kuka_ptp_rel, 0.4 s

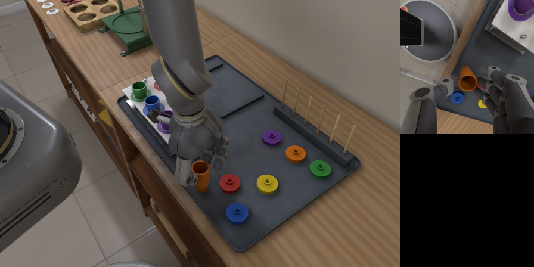R joints 0 45 -16 139 -56 -17 44, 383 -89 86, 8 1 -100, 98 16 8, 39, tips 0 -31 176, 30 30 178, 0 31 179, -30 27 178. Torso joints 935. Camera 50 -412 690, 50 47 -73, 63 -77 -6

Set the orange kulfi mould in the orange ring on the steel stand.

PTP_REL {A1 0.56, A2 -0.89, A3 0.45, A4 0.31, A5 -1.03, A6 0.74, A7 0.31}
GRIP(22.5)
SET_thumb({thumb_x 0.0, thumb_y 8.7, thumb_z -2.9})
SET_index({index_x 0.0, index_y -4.5, index_z -1.9})
SET_middle({middle_x 0.0, middle_y -5.5, middle_z -1.7})
SET_ring({ring_x 0.0, ring_y -3.7, ring_z -1.2})
